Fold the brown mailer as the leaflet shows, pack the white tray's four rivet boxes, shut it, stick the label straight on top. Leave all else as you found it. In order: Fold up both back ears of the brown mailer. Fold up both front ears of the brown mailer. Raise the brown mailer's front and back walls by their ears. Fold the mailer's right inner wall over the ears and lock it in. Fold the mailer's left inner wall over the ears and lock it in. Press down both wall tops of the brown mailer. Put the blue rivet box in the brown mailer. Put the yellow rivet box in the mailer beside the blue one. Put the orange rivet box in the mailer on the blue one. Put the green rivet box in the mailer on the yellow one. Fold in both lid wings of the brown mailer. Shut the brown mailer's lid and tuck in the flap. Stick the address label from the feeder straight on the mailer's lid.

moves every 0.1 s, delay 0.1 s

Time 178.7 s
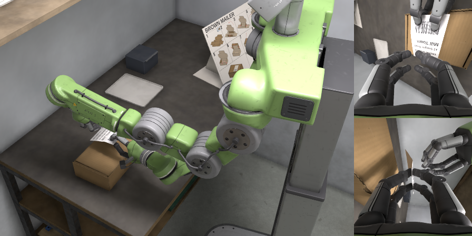C542 R452765521429510569491401505000t519494646i518504645m482505645r482495645e557762526 L435755533528586543461551423007t519512646i518488646m482488646r482511647e488712476

Re499489500 Le499494500
R501500500e500486500 L502500500e499494500
Re500485500 Le499494500
Rt500525484r500529482e499485500 Le499494501
Re499485500 L501500500500500500500e499494501
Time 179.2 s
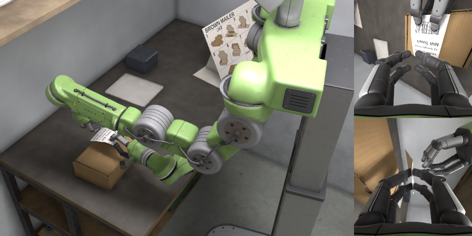C542 R452765521429510569491401505000t519494646i518504645m482505645r482495645e557755526 L435755533528586543461551423007t519512646i518488646m482488646r482511647e488709475

Re500485500 Le499493500
Re499485500 Le500492500
Re498485499 L502499500e500493500
Re498486499 Le500493500
Re498487499 Le500493500
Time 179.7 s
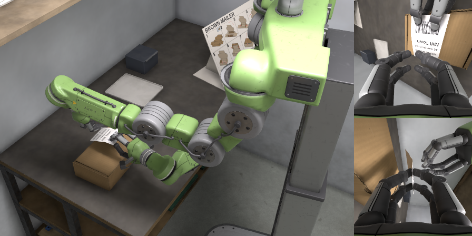C542 R452765521429510569491401505000t519495646i518505646m482505645r482495645e557749526 L435755533528586543461551423007t519512646i518488646m482488646r482511647e488706475

R501499501e498487499 Le499494500
Re498487499 Le499494500
Re497487498 L501499500e499493500
R501499500e497488498 Le499493500
Re498490498 Le499495500
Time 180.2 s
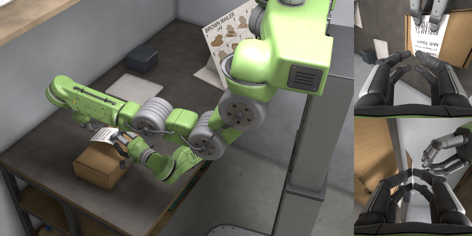C542 R452765522429510569491401505000t519495646i518505646m482505645r482495645e556742525 L435755533528586543461551423007t519512646i518488646m482488646r482511647e488702475

hold
hold
R501500500499500500500
R501507500496501499500
R500515500493502497500 L502500500500501500500
